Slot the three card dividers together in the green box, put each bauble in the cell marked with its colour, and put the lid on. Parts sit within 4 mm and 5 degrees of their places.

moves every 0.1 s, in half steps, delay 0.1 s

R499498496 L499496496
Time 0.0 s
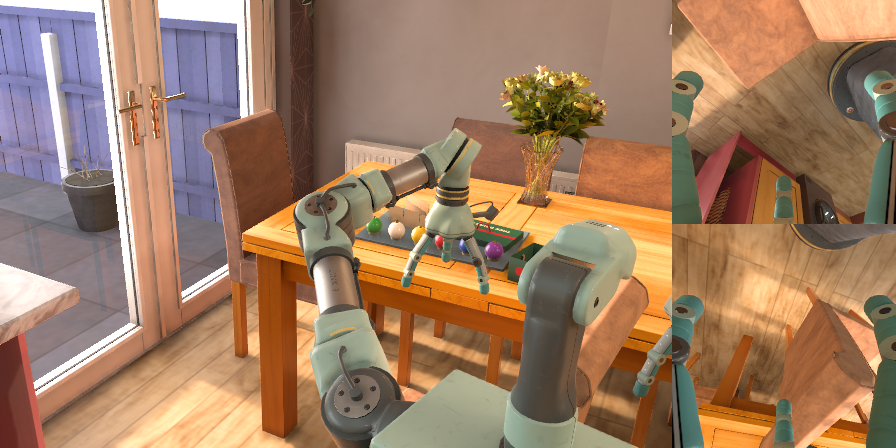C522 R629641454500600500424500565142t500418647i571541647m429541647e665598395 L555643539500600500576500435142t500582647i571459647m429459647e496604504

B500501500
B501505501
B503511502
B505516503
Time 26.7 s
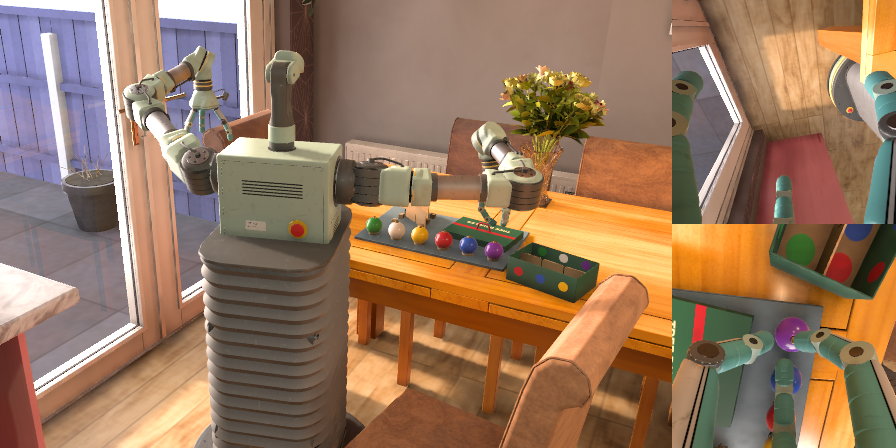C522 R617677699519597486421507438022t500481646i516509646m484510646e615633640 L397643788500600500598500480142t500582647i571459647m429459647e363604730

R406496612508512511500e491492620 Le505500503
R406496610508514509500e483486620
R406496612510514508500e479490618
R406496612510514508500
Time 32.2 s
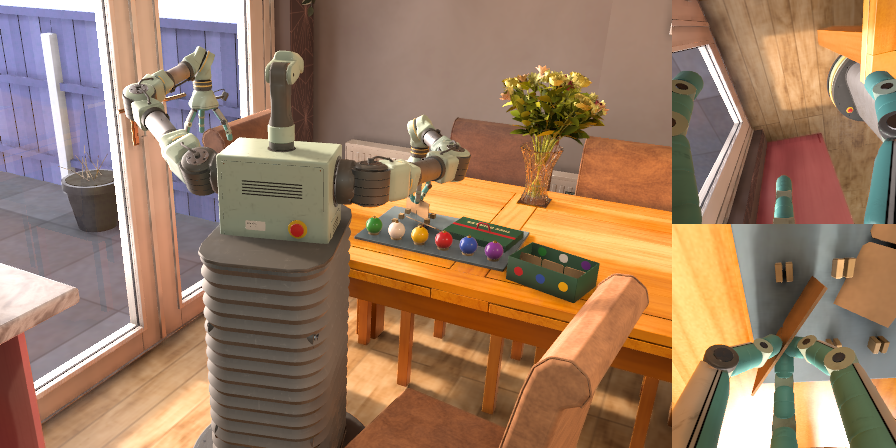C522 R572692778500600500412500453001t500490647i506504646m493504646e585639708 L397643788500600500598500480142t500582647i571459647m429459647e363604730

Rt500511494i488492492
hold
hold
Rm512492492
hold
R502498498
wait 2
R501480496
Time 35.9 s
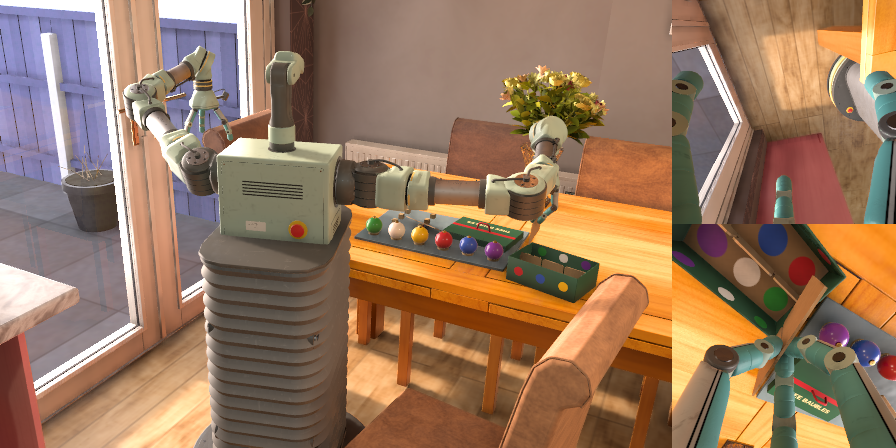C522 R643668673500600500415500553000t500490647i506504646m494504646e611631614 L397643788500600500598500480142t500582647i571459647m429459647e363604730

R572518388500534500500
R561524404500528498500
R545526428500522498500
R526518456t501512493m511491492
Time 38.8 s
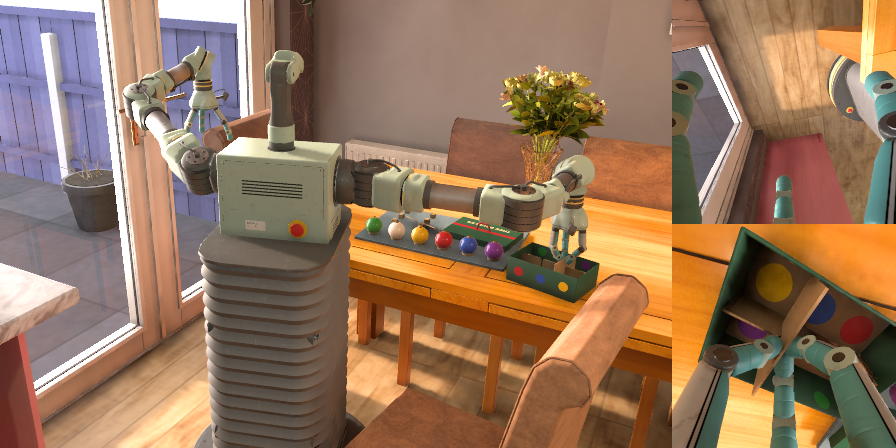C522 R656688655503600498429504570001t500490646i506504646m493504646e607633603 L397643788500600500598500480142t500582647i571459647m429459647e363604730

Rt502512494
Rt502512493
Rt502512493
Rt502512493
Rt501512494m509492493
Rt500506497i496496497m504496497
Rt500499500i501500500m499500500
Rt500498500i502501500m498501500
Rt500497500i503501500m497501500
Rt500497500i504502500m496501500
Rt500497500m497501500
Rt500499500
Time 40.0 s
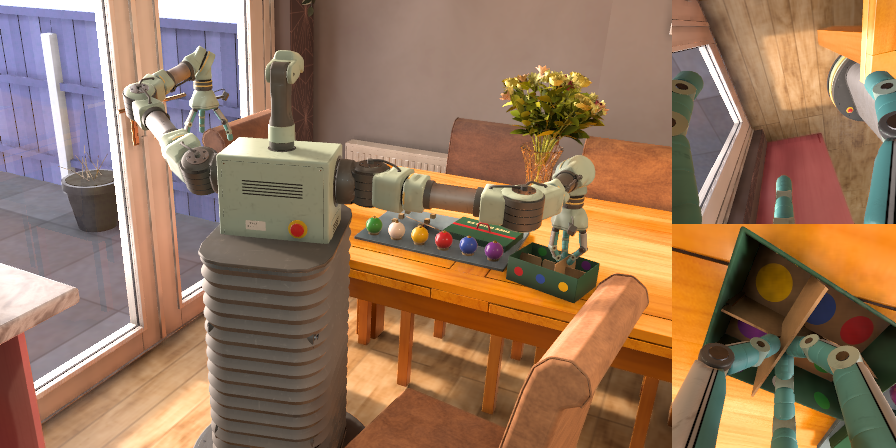C522 R656688655503600498429504570008t500486646i509506646m490506646e607633603 L397643788500600500598500480142t500582647i571459647m429459647e363604730

R498494498
R498488498i502501500m499501500
R498476498503498504500m498501500
R498466498t500499500
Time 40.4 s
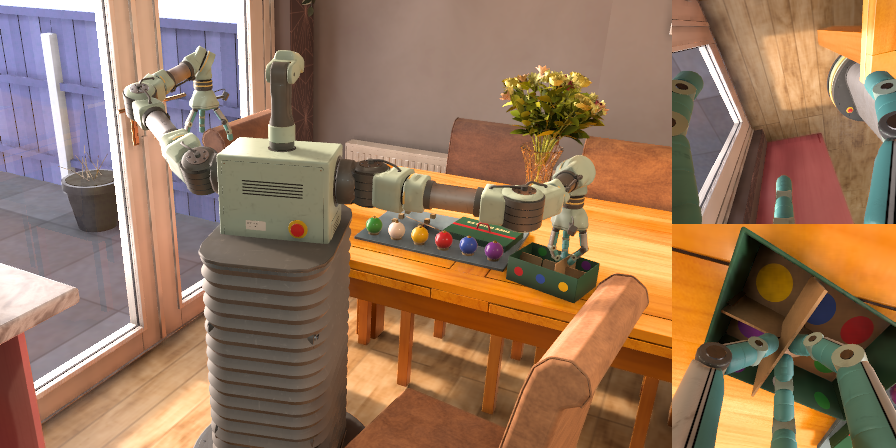C522 R656687655503600498429503570011t500486646i511507646m489506646e607633603 L397643788500600500598500480142t500582647i571459647m429459647e363604730

R494460501503496505500m498501501
R491466504
R487480507i501500500
R487494507
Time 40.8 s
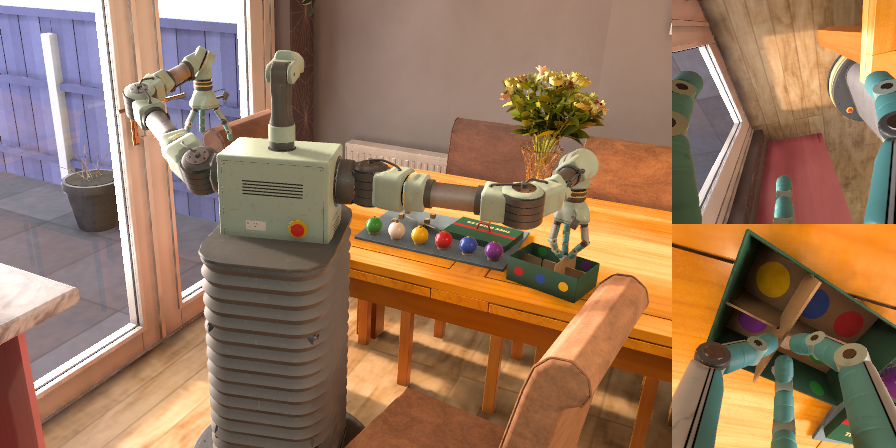C522 R655682655500600499427501569013t500485646i512507646m487507647e607631604 L397643788500600500598500480142t500582647i571459647m429459647e363604730

R491502504
R494510501
R498516498
R498522498
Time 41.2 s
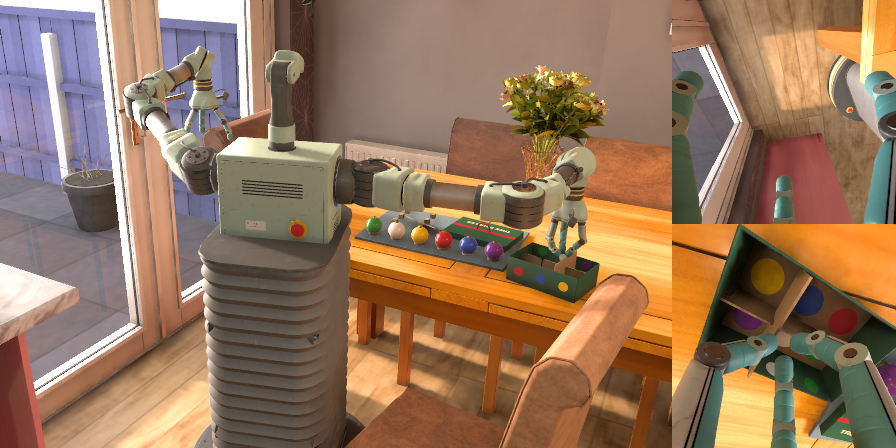C522 R654683656500600499427500569014t500485646i513507646m487508647e607632604 L397643788500600500598500480142t500582647i571459647m429459647e363604730

R498524498
R498528498
R500528498
R500524498t500498502
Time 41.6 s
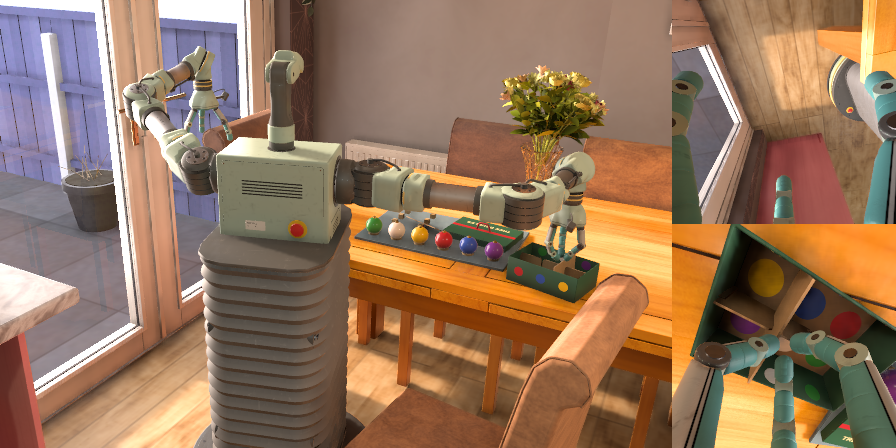C522 R654687656500600499427501569013t500487645i513507646m487508647e607633604 L397643788500600500598500480142t500582647i571459647m429459647e363604730

Rt500497502
hold
Rt500497502
Rt500497502
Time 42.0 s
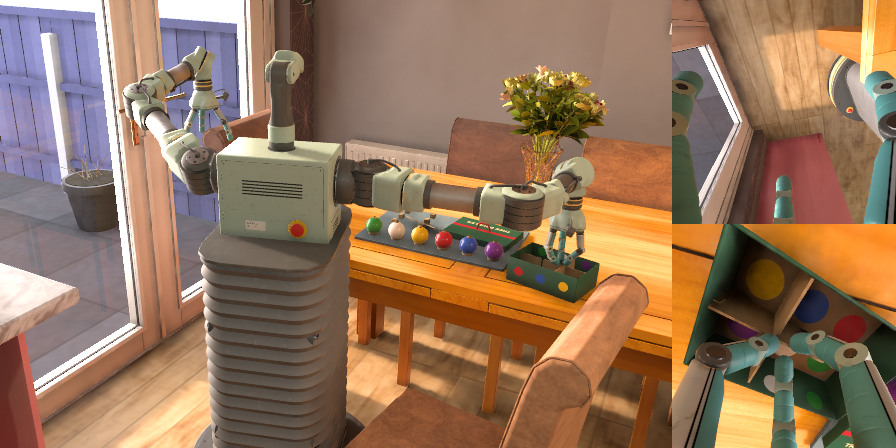C522 R654689656500600499427501569013t500486646i513507646m487508647e607633604 L397643788500600500598500480142t500582647i571459647m429459647e363604730

hold
Rt500497501
hold
R498504498
R498508498
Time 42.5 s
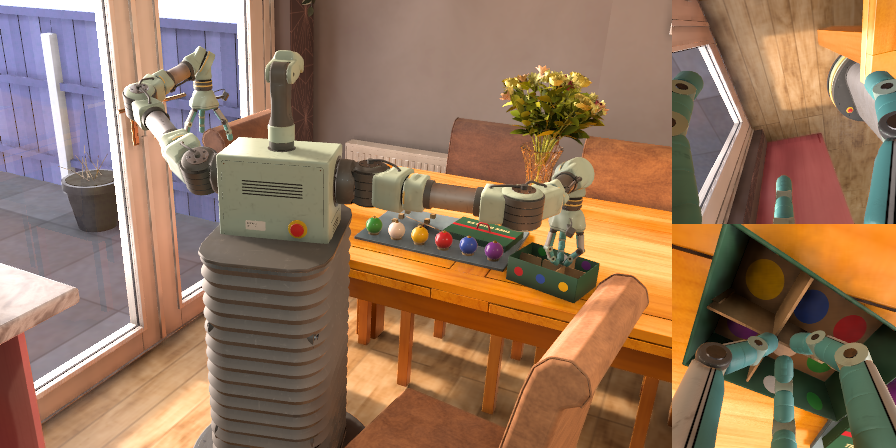C522 R654689656500600499427500569014t500485647i513507646m487508647e607633604 L397643788500600500598500480142t500582647i571459647m429459647e363604730

R498508498
hold
hold
hold
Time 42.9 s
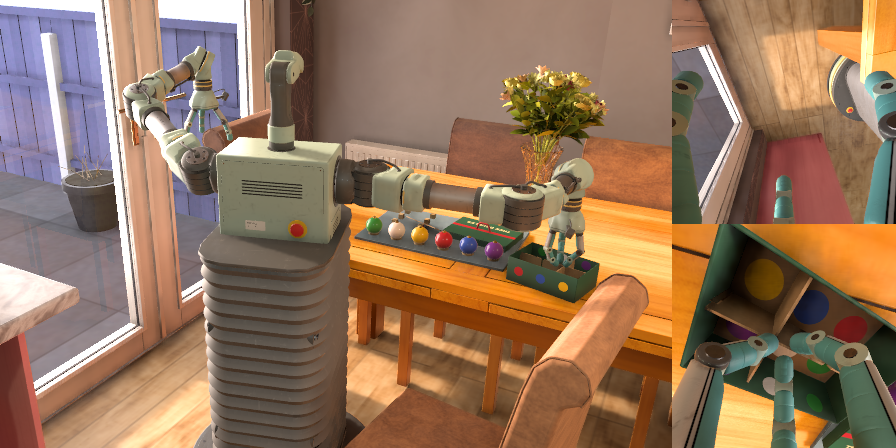C522 R654690656500600499427501569014t500485646i513507646m487508647e607633604 L397643788500600500598500480142t500582647i571459647m429459647e363604730

R500478498
R495452503t500492502i504502501m496502500e503494504
R476428521504496497500t500491501
R452420546505494493500t500497499i504502500
R426438570506490489500
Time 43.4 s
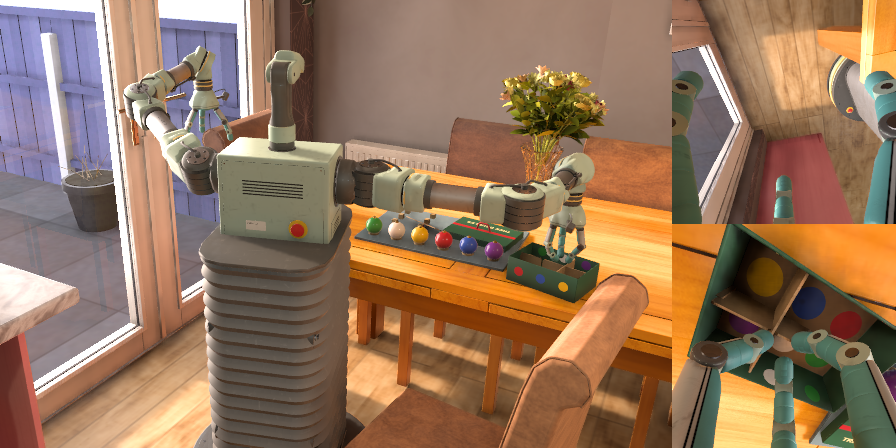C522 R652683658501600500427500568023t500478648i516509647m484509647e607632604 L398643788500600500598500480142t500582647i571459647m429459647e363604730

R409462587507488486500t500503499m499501500
R399484598507486486500
R396494602509486486500t500501500e515514534 Le502500502
R396496602509486486500
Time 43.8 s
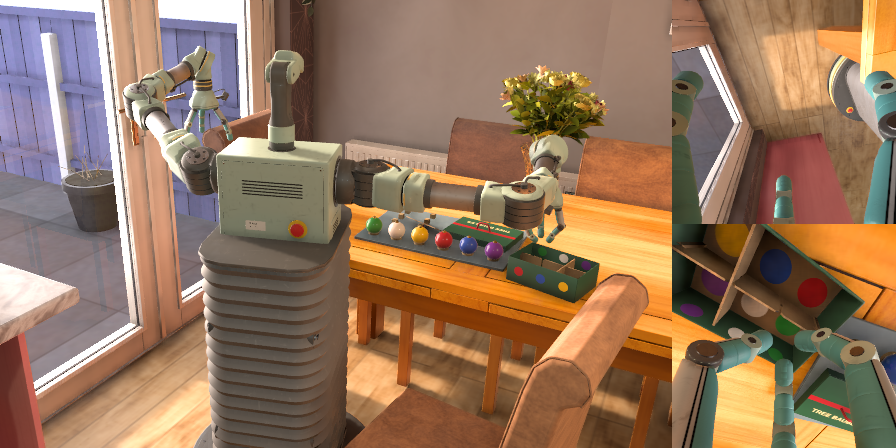C522 R638677672508600504423504563024t500480647i517510646m483510647e608632606 L397643788500600500598500480142t500582647i571459647m429459647e363604730

R396496602509486486500
R396496600509486486500
R394498601509486486500
R394498601509486486500
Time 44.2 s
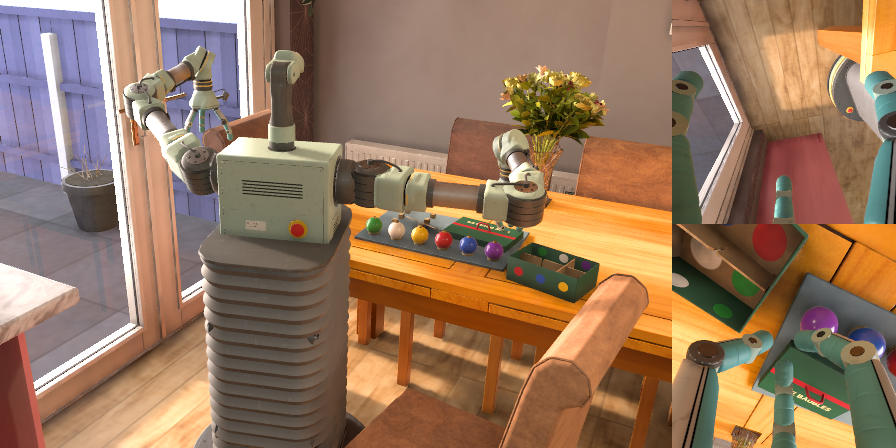C522 R622677689516598510418508557024t500480647i517510646m483510647e611633616 L397643788500600500598500480142t500582647i571459647m429459647e363603730

R394498601509486486500
R396498602509486486500
R396498602509486486500
R396498602509486486500
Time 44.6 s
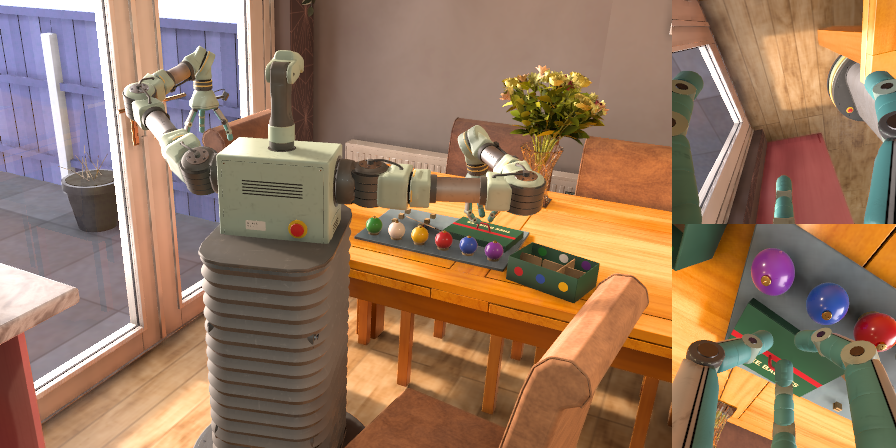C522 R606677706524596516415512551024t500480647i517510646m483510647e615631633 L397643788500600500598500480142t500582647i571459647m429459647e363603730

R396498600509486486500e496486646
R396502600509486486500e487486651
R397510600509486484500e477486653
R404534592509486484500
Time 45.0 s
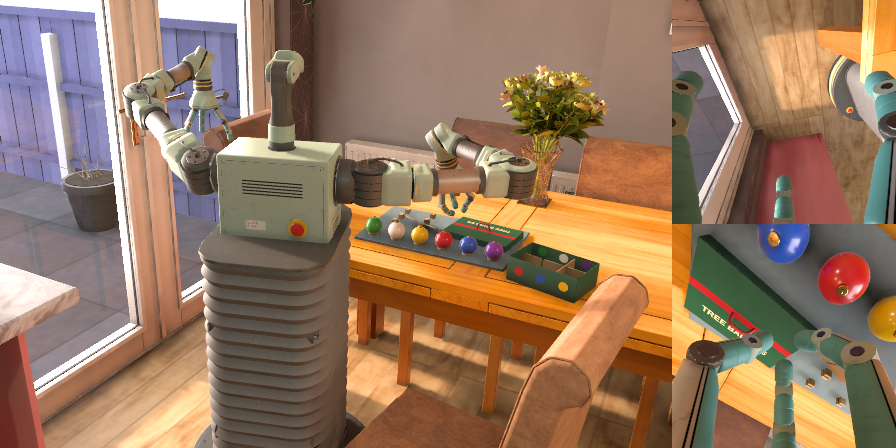C522 R590678723530593522413517546024t500480647i517510646m483510647e613629657 L397643788500600500598500480142t500582647i571459647m429459647e363603730

R414558580509486484500
R434568560508488488500
R453562542506490491500
R474542522
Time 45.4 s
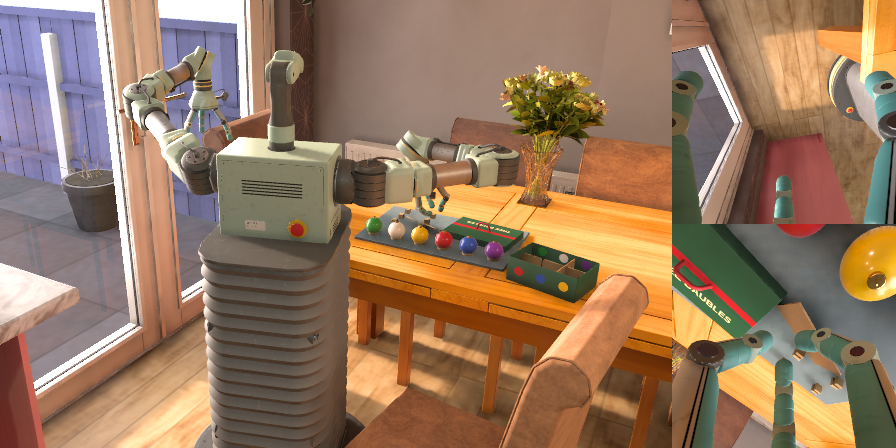C522 R577686736536589528411523540024t500480647i517510646m483510647e609632674 L397643788500600500598500480142t500582647i571459647m429459647e363603730

R487522509504496497500
hold
hold
hold
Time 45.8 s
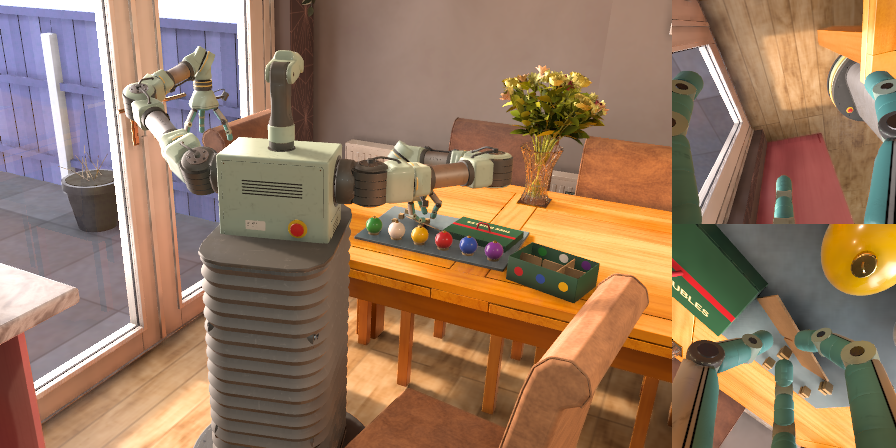C522 R574691738537588531411524539024t500480647i517510646m483510647e608634676 L397643788500600500598500480142t500582647i571459647m429459647e363603730

hold
R500508500
R500518500
R498526500
R498530498
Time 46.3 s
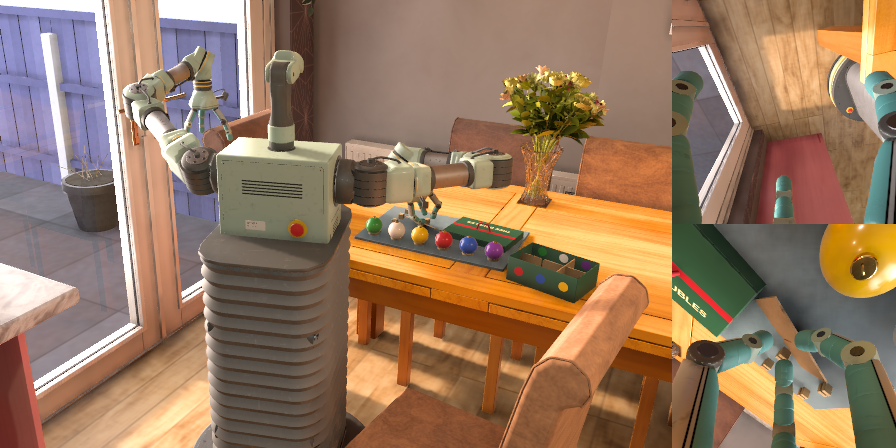C522 R574692738537588531411524538024t500480647i517510646m483510647e608635677 L397643788500600500598500480142t500582647i571459647m429459647e363603730

R502526502
R507520505
R512514508
R512510508
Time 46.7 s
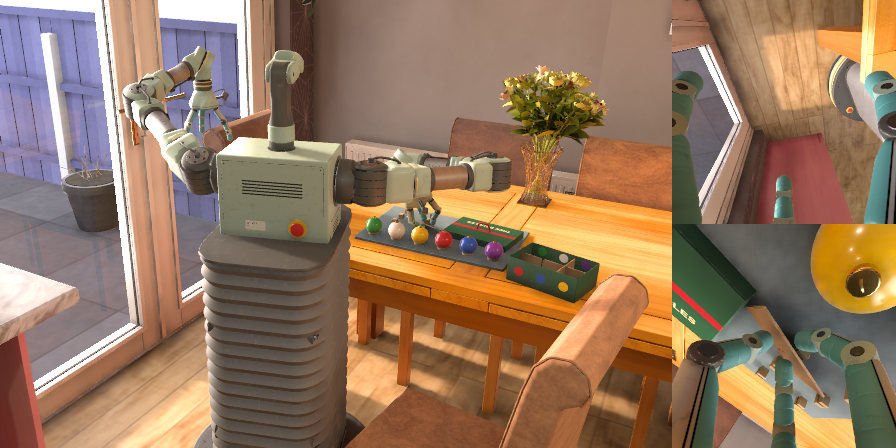C522 R575697739537588531411524538024t500480647i517510646m483510647e607637677 L397643788500600500598500480142t500582647i571459647m429459647e363603730

R509506506
hold
hold
R502498498t500504500i497498500m504498500
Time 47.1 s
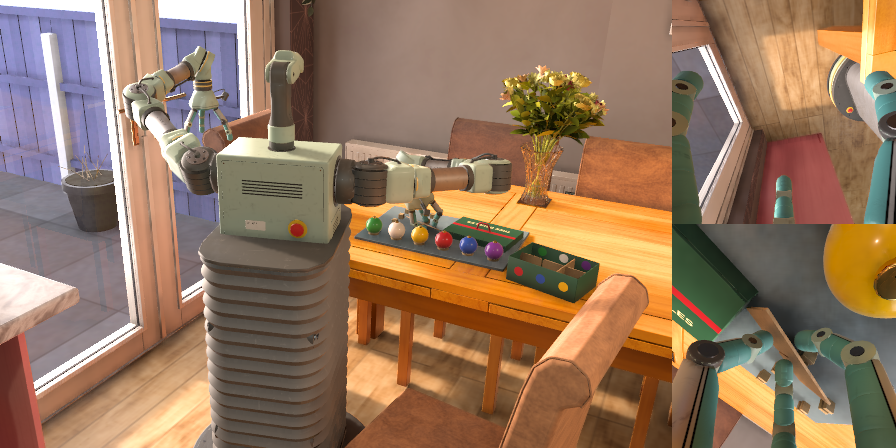C522 R576698740537588531411524538024t500480647i517510646m483510647e608638676 L397643788500600500598500480142t500582647i571459647m429459647e363603730

Rt500505500i496498500m504497500
Rt500505500m504497500
Rt500505500i496498500m505497500
Rt500505500i496498500m505498500
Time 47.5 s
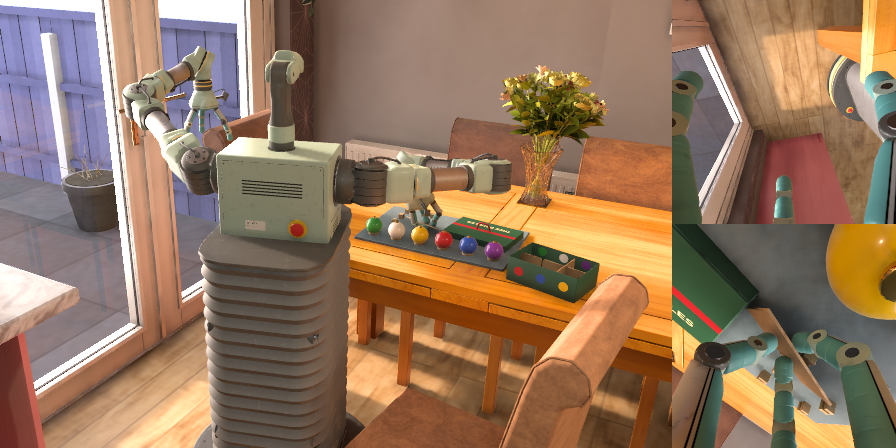C522 R576698740537588531411524538014t500486647i514508646m487507647e608638676 L397643788500600500598500480142t500582647i571459647m429459647e363603730

Rt500505500i496498500m505498500
Rt500505500i500500499m506497500
Rt500506499i500500499m506497499
Rt500506499m507497499
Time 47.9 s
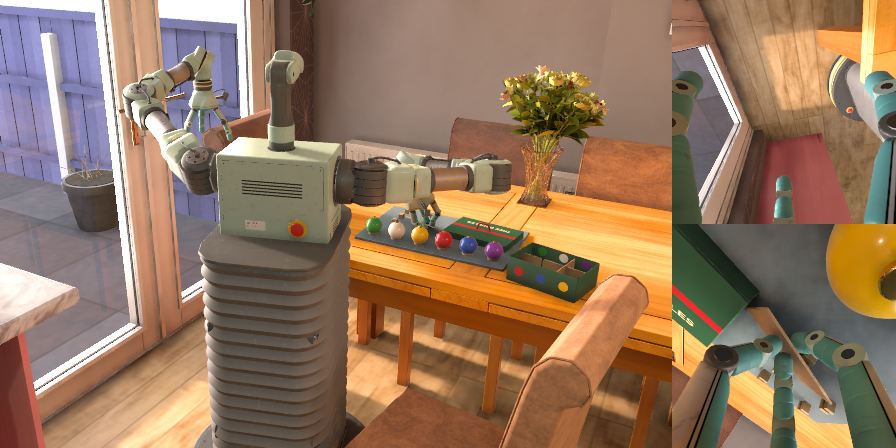C522 R576698740537588531411524539008t500491647i514508647m490505648e608638676 L397643788500600500598500480142t500582647i571459647m429459647e363603730

Rt500503498i496498498m505498497
Rt500504497i491495496m508497495
Rt500506496i489494495m510496494
hold
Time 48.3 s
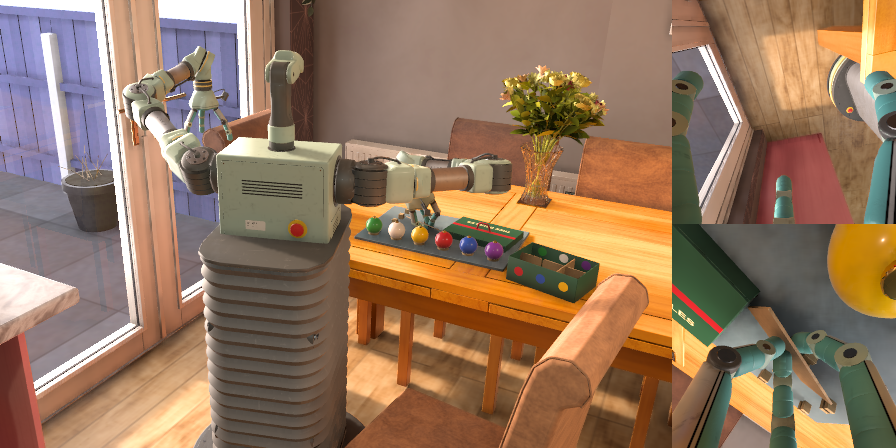C522 R576698740537588531411524539004t500492646i513507647m492503646e608638676 L397643788500600500598500480142t500582647i571459647m429459647e363603730

hold
R502494500t500509496i487492493m512495493
R505488503t500510495i485492492m514494492
R507484505
R509482506i486492492m514494492
R512482508m514494491
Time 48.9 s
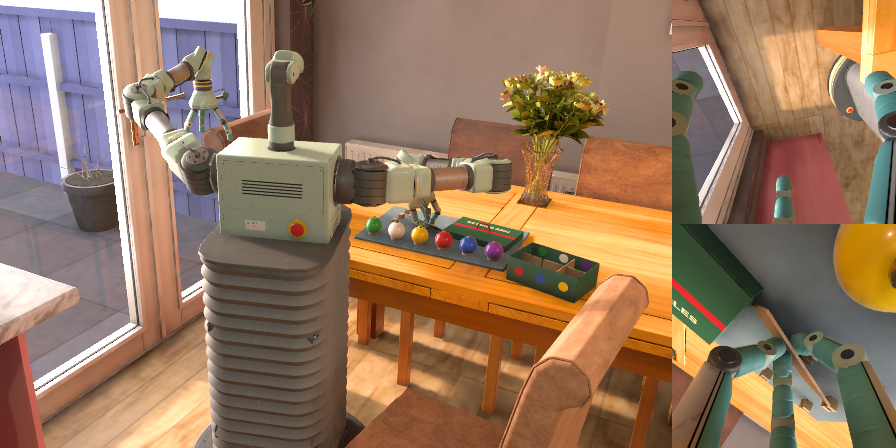C522 R577697741537588531411524538001t500493646i510506646m493502646e608637676 L397643788500600500598500480142t500582647i571459647m429459647e363603730

R512480508t500508496i490494494m512495493
R510472508t500506497i492495496m509496495
R505464507
R503454504
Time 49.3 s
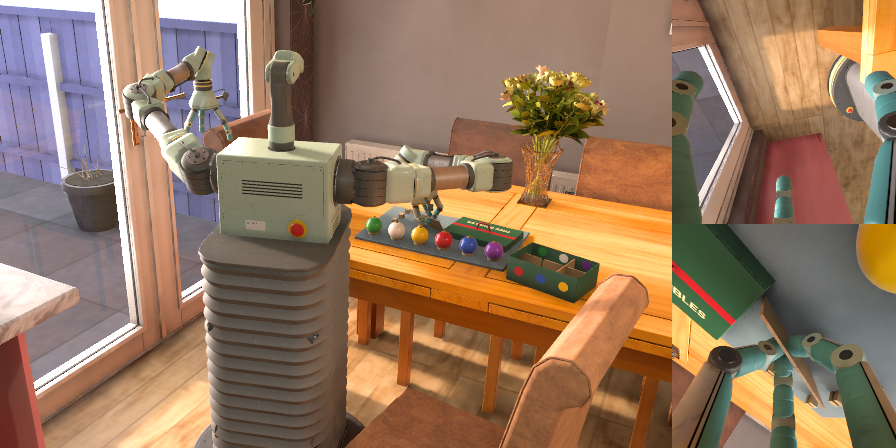C522 R579693742537588531411524538000t500493646i509506645m493503646e608635676 L397643788500600500598500480142t500582647i571459647m429459647e363603730

R500446502498500502500
R502440502490500510500
R502438502480500522500
R502434502474500532500
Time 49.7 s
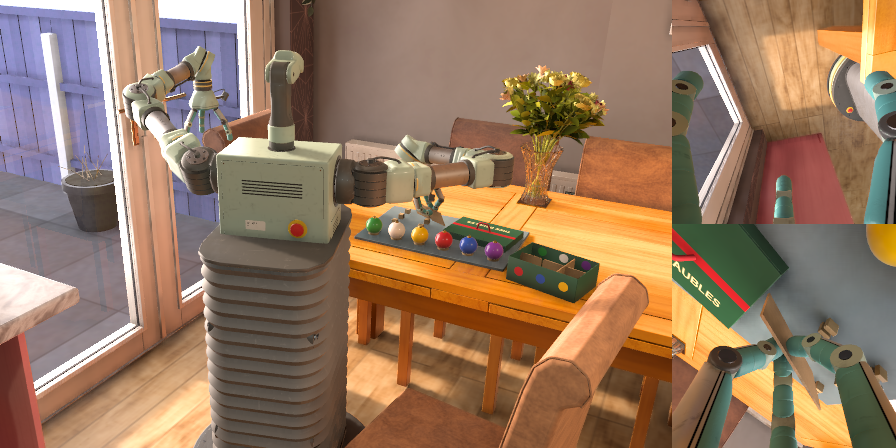C522 R579685743534590528410522538000t500493646i509505645m493503646e608631676 L397643788500600500598500480142t500582647i571459647m429459647e363603730

R504432499471500536500
R504430499469500539500
R502432500469500539500
R502438500472500534500
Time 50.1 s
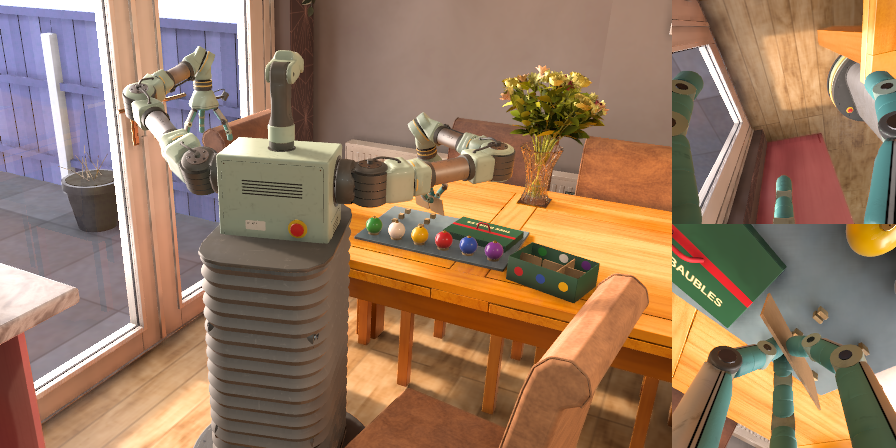C522 R580675743516598512407510535000t500493646i509505645m493503646e607626677 L397643788500600500598500480142t500582647i571459647m429459647e363603730

R500448500479500529500
R500464500485500519500
hold
hold
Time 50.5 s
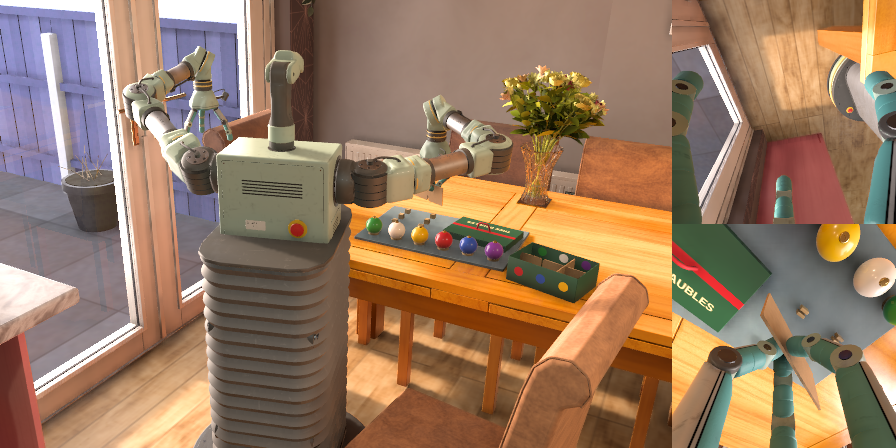C522 R579668743500600501406500535000t500493646i509505645m493503646e606623679 L397643788500600500598500480142t500582647i571459647m429459647e363603730

R502496498500500500500
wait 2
R500498498
R501498496500498500500
R511498484500490500500
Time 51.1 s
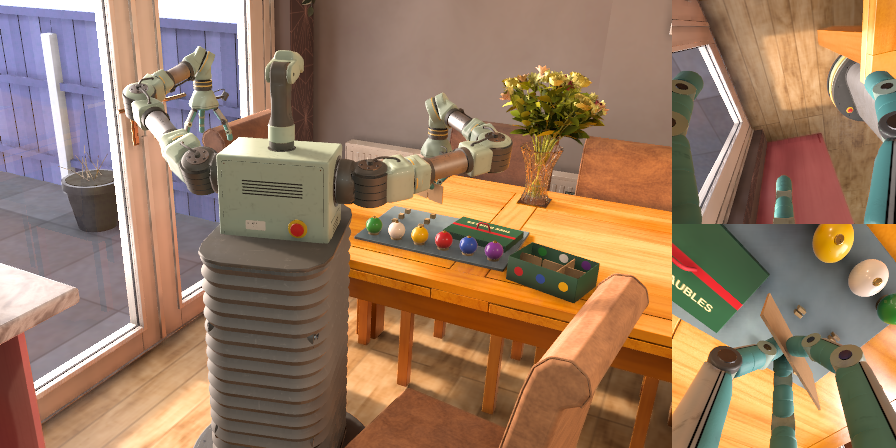C522 R579667743500600500406500535000t500493646i509505645m493503646e606622679 L397643788500600500598500480142t500582647i571459647m429459647e363603730

R526500468500480500500
R545500448500468500500
R559500435500458500500
R565500426500452500500
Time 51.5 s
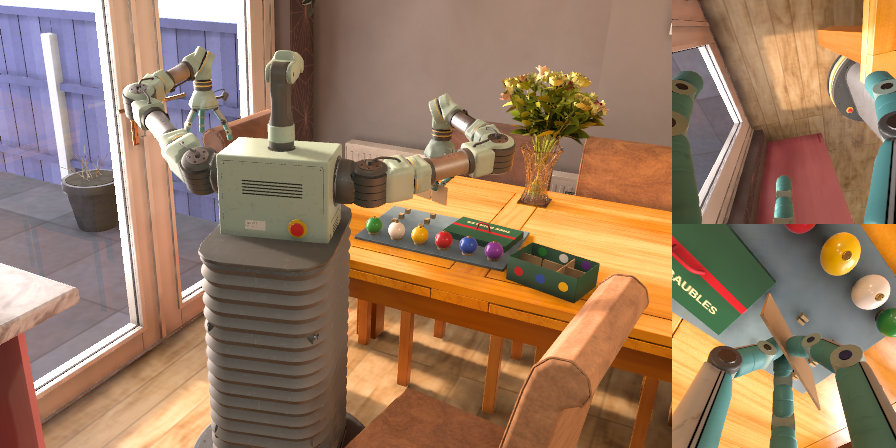C522 R584668738500600500403500523000t500493646i509505645m493503646e609623671 L397643788500600500598500480142t500582647i571459647m429459647e363603730

R568500423500450500500
R568500421500448500500
R570500421500448500500
R570500421500448500500
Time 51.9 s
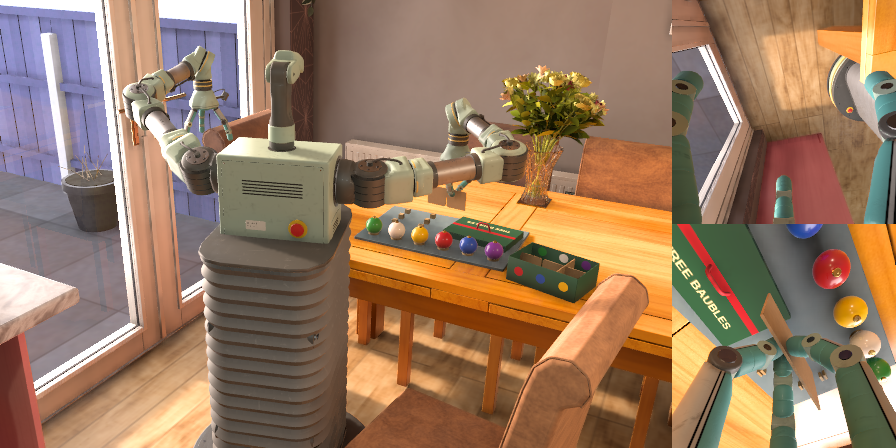C522 R595668726500600500400500496000t500493646i509505645m493503646e613623657 L397643788500600500598500480142t500582647i571459647m429459647e363603730

R570502421500448500500
R570500421500448500500
R570502421500448500500
R570500423500446500500
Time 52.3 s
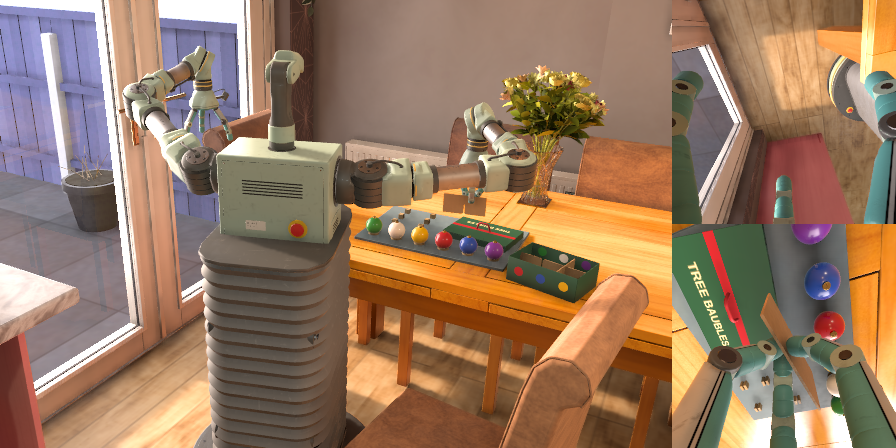C522 R607669713499600500405500467000t500493646i509505645m493503646e615626643 L397643788500600500598500480142t500582647i571459647m429459647e363603730

R568500421500446500500
R568500423500446500500
R568500421500448500500
R568500421500448500500
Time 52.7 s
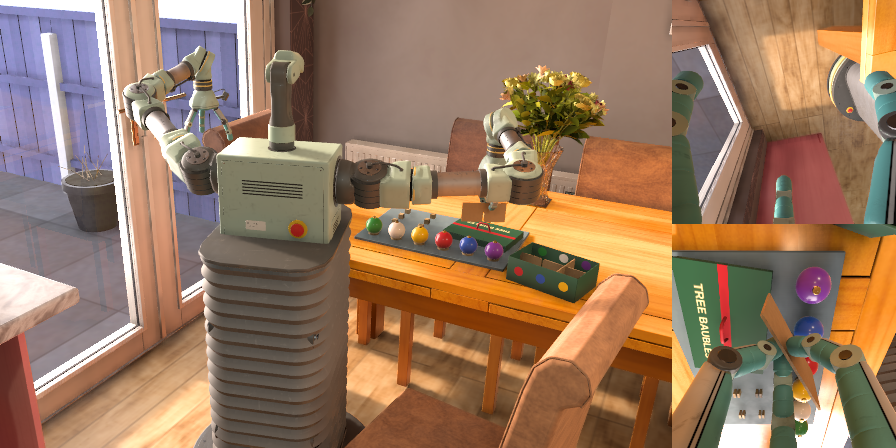C522 R618669701499600500419499441000t500493646i509505645m493503646e614630632 L397643788500600500598500480142t500582647i571459647m429459647e363603730

R570500421500448500500
R570500421500446500500
R570500421500446500500
R568502423500446500500
